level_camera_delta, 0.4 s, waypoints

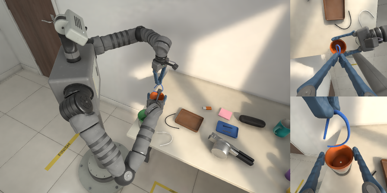R 95 834 808, 14 44 89, 99 1 -16, 98. L 97 705 810, 0 100 0, -70 0 -71, 2. Camera 944, 1 72 70, 100 -2 0

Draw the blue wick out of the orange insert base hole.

R500500500500500500490 L500500500500500500498
